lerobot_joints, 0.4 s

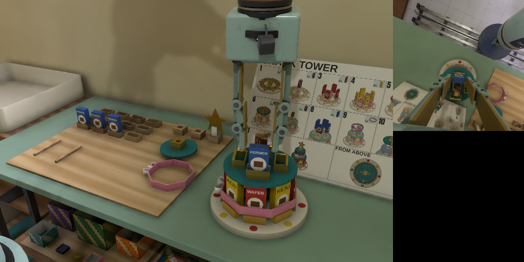R joints 39 16 121 1 42 -54, 483 -359 204, 1 0 -100, -26 96 0, 50. Torso joints 19. Camera -140 -580 551, 77 45 -45, 49 -87 -4
{"j1.pos": 38.7, "j2.pos": 16.0, "j3.pos": 121.4, "j4.pos": 0.5, "j5.pos": 42.0, "j6.pos": -54.3, "grip.pos": 28, "t1.pos": 18.5}

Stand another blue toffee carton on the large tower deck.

{"j1.pos": 33.2, "j2.pos": 11.6, "j3.pos": 119.8, "j4.pos": 0.3, "j5.pos": 48.2, "j6.pos": -46.8, "grip.pos": 28, "t1.pos": 18.6}
